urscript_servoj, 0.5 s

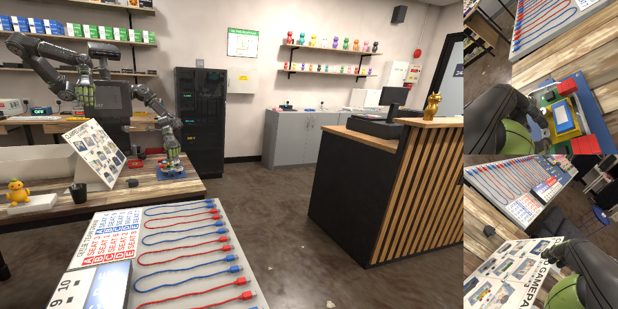R joints 142 24 -114 115 96 -69 87, 424 -44 1107, 0 0 -100, 100 0 0, 96, tips 15 -12 123, 21 106 124, 4 106 125, -13 107 122, -28 104 102. L joints 33 38 -27 94 27 -76 34, 563 310 805, 0 0 -100, -98 -18 0, 2, tips 13 -34 124, 19 -60 124, 7 -43 73, -10 -40 65, -21 -39 58. Torso joints 379. Base. Camera 1747 138 1244, -86 40 -32, 41 91 4
servoj([2.4821, 0.4213, -1.9863, 2.0157, 1.6678, -1.1971, 1.5248]) # right
rq_move(0) # right
set_thumb([0.015, -0.012, 0.123]) # right
set_index([0.021, 0.106, 0.124]) # right
set_middle([0.004, 0.106, 0.125]) # right
set_ring([-0.013, 0.107, 0.122]) # right
set_little([-0.028, 0.104, 0.102]) # right
servoj([0.5676, 0.6698, -0.4734, 1.6349, 0.4739, -1.3209, 0.6016]) # left
rq_move(249) # left
set_thumb([0.013, -0.034, 0.124]) # left
set_index([0.019, -0.060, 0.124]) # left
set_middle([0.007, -0.043, 0.073]) # left
set_ring([-0.010, -0.040, 0.065]) # left
set_little([-0.021, -0.039, 0.058]) # left
set_torso([0.379])
set_base([0.000, 0.000, 0.0000])

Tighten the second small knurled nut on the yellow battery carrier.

servoj([2.4810, 0.4209, -1.9868, 2.0144, 1.6674, -1.1966, 1.5242]) # right
servoj([0.5839, 0.7434, -0.4845, 1.5724, 0.7646, -1.1669, 0.2050]) # left
rq_move(255) # left
set_thumb([0.018, -0.061, 0.113]) # left
set_index([0.019, -0.039, 0.115]) # left
set_middle([0.007, -0.044, 0.068]) # left
set_ring([-0.010, -0.041, 0.060]) # left
set_little([-0.021, -0.040, 0.055]) # left
set_base([0.000, 0.000, 0.0002])
